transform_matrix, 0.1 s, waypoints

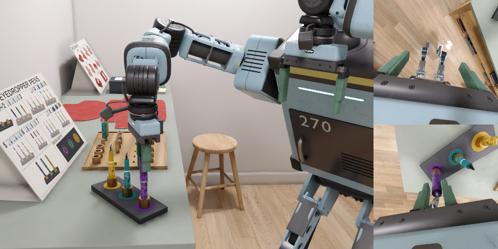R 556 -268 137, 1 1 -100, -37 -93 -1, 27. L 364 41 326, 0 0 -100, 0 -100 0, 110. Base. Camera 1083 393 526, -68 -66 -32, -71 71 2
right matrix: 0.928 -0.372 0.009 0.556 -0.372 -0.928 0.009 -0.268 0.005 -0.012 -1.000 0.137; gripper: 0.027
left matrix: 1.000 0.000 0.000 0.364 0.000 -1.000 0.000 0.041 0.000 0.000 -1.000 0.326; gripper: 0.110
base: 0.000 0.000 0.000

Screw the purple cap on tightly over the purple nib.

right matrix: 0.960 0.279 0.003 0.556 0.279 -0.960 0.016 -0.268 0.007 -0.014 -1.000 0.137
left matrix: 1.000 0.000 0.000 0.363 0.000 -1.000 0.000 0.041 0.000 0.000 -1.000 0.326
